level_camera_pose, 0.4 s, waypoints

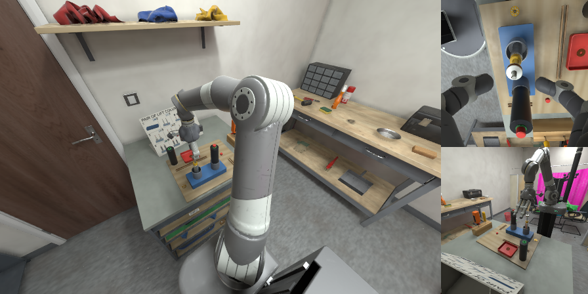R -145 552 558, 2 100 -5, -41 5 91, 56, tips 0 -40 164, 30 125 157, 0 39 166, -30 123 158. Camera 1657, 0 68 74, 100 0 0
R464638389502600495459505591056t500500500i500500500m500500500r500500500

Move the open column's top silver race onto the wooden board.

R464645389502600495459505591029t500512494i500501499m500485493r500502499
